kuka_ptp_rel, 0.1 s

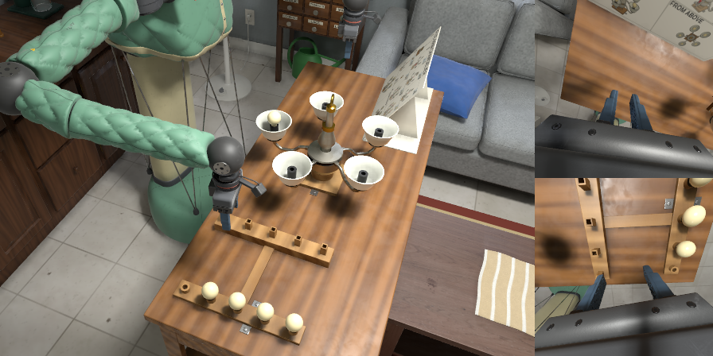R joints 95 82 -107 105 -92 78 4, 653 -612 169, 0 1 -100, 34 -94 -1, 66. L joints 94 59 -105 129 -96 79 -90, 592 234 193, 0 0 -100, 34 -94 0, 23. Torso joints 734. Camera 1131 -1228 1101, -36 60 -72, 85 52 1

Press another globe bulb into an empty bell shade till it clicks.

R: PTP_REL {A1 -0.07, A2 -0.16, A3 -0.66, A4 -2.73, A5 0.52, A6 -0.81, A7 -2.62}
